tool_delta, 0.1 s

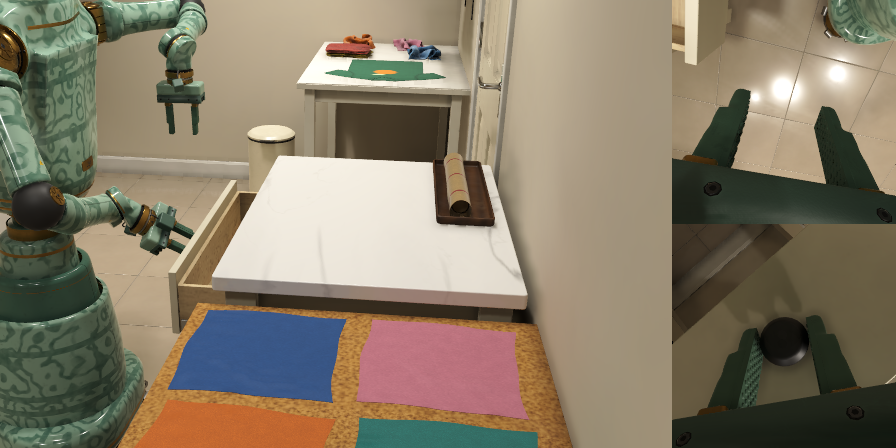R -321 744 1645, 79 56 25, 8 -51 86, 34. L -380 532 1898, 1 100 1, -100 1 9, 50. Base. Camera 1461, 1 38 92, 100 -2 0

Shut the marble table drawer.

R486501518500499500466 L500499500500500500500 B500500500
